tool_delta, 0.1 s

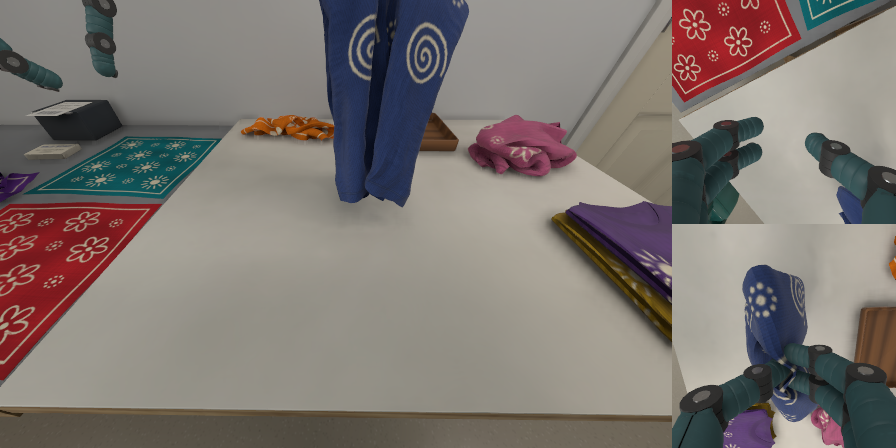R 58 -32 344, 0 100 0, 0 0 100, 0, tips 0 -4 141, 12 7 145, -12 8 145. L -257 41 277, 5 100 0, 50 -3 86, 33, tips 0 26 146, 12 -24 147, -12 -25 147. Base. Head 0 42. Camera 1049, 0 67 74, 100 0 0

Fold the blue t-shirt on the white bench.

R483516500t500518489i500484493m500482491 L500500500500500500499t500499500i500501500m500501500 B500500500 E499500
